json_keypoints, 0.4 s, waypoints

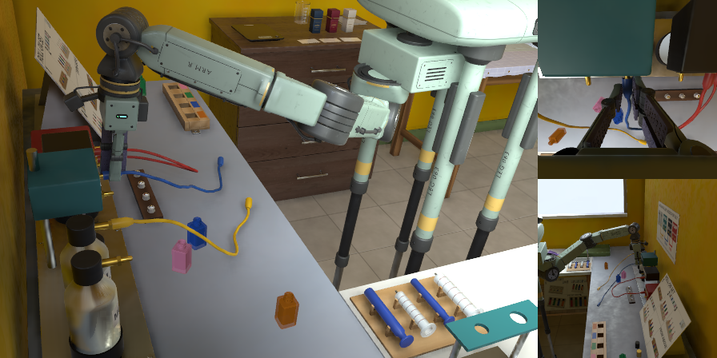R 842 54 181, 13 0 -99, -9 -100 -1, 15. Base. Camera 985 868 674, -42 -74 -53, -89 44 9
{"arm": {"points": [826.7, 54.1, 299.9, 843.8, 70.8, 181.0, 840.6, 36.2, 180.7]}, "base": [0.0, 0.0, 0.000]}

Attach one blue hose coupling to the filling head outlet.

{"arm": {"points": [839.9, 53.2, 298.9, 857.3, 63.0, 180.2, 855.4, 42.8, 180.0]}, "base": [0.1, 0.0, 0.000]}
